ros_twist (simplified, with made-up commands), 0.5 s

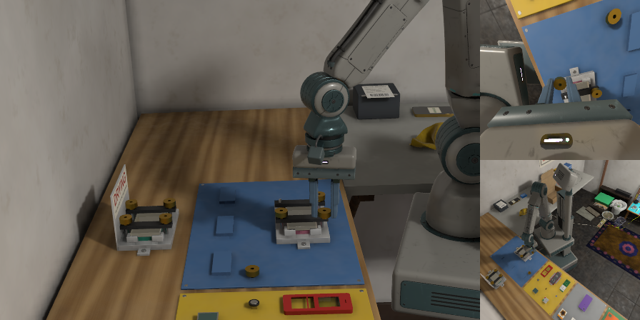R 304 172 888, 0 0 -100, 99 14 0, 24. Camera 39 1336 1484, 32 -87 -38, -94 -33 -5

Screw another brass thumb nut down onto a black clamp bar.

twist: {linear: {x: 0.033, y: -0.103, z: -0.003}, angular: {x: -0.01, y: 0.01, z: 1.97}}
gripper: {position: 0.015}
